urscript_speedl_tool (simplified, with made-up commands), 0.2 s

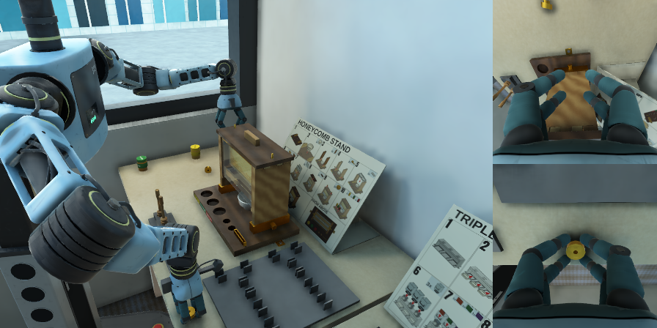R -139 702 552, 0 100 0, 45 0 -89, 12, tips 19 -14 131, 19 15 131, -19 15 131, -19 -15 131. L -58 497 1178, 6 98 -17, 94 0 34, 28, tips 19 22 131, 19 -22 131, -19 -22 131, -19 22 131. Base. Camera 717, 0 48 88, 100 0 0

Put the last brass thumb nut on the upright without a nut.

right: speedl(in_tool([0.000, 0.000, 0.000, 0.00, 0.00, 0.00]), a=5)
right: rq_move(248)
right: set_thumb([0.000, 0.016, 0.000])
right: set_index([0.000, -0.014, 0.000])
right: set_middle([0.000, -0.014, 0.000])
right: set_ring([0.000, 0.014, 0.000])
left: speedl(in_tool([0.000, 0.000, 0.000, 0.00, 0.00, 0.00]), a=5)
left: rq_move(191)
left: set_thumb([0.000, 0.000, 0.000])
left: set_index([0.000, 0.000, 0.000])
left: set_middle([0.000, 0.000, 0.000])
left: set_ring([0.000, 0.000, 0.000])
set_base([0.000, 0.000, 0.00])
